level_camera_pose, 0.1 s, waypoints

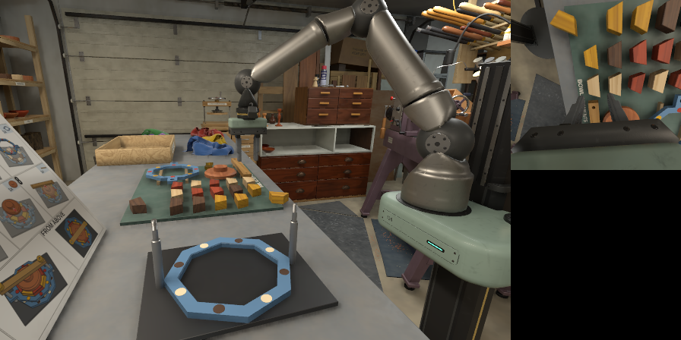R -23 187 825, 0 100 0, -96 0 -27, 42. Base. Camera 293, 0 27 96, 100 -1 0
R494547456500600500404500473042 B500500500

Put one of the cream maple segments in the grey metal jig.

R496550456500600500403500474042
